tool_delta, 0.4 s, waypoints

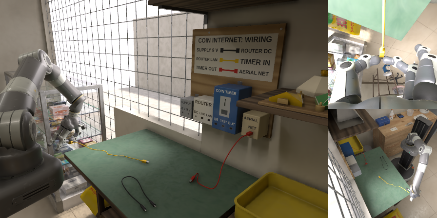R -578 563 1255, -29 96 0, -45 -14 -88, 4, tips 0 -16 157, 30 95 177, 0 11 160, -30 103 174. Camera 1384, 0 27 96, 100 0 0

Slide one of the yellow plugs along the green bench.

R594476474503498512496t500518487i500500500m500474481r500506496
